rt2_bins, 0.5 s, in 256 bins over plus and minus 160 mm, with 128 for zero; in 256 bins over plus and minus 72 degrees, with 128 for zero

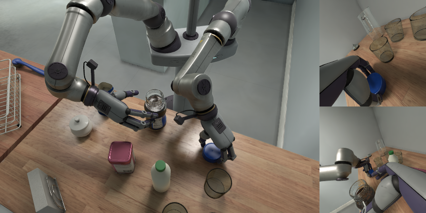R 523 -319 146, -35 77 -54, 92 38 -7, 102, tips 16 -7 137, 28 111 138, 6 112 138, -17 111 134. L 667 -110 24, 0 1 -100, -82 -57 -1, 58, tips 16 -15 137, 26 -89 138, 6 -89 138, -11 -28 76. Camera 928 -320 654, -61 8 -79, 16 99 -2

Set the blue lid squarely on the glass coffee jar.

0 122 150 92 129 128 128 49 128 134 128 128 123 128 128 124 128 128 122 128 99 106 187 128 128 114 150 128 128 128 128 128 128 128 128 128 128 128 126
